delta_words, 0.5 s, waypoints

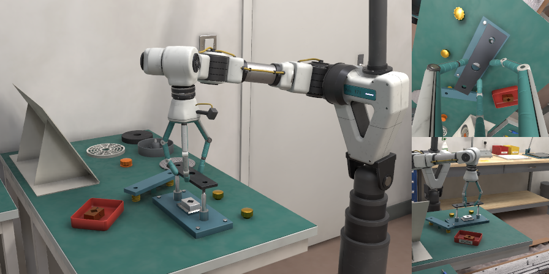R -53 483 1240, 2 100 2, -86 2 -52, 58, tips 0 -40 202, 29 15 199, -30 15 200. Camera 607, 0 30 95, 100 1 0

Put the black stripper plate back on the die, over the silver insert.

R left 2 down 17 tipright 1 close 15t500522496i488483495m511484496
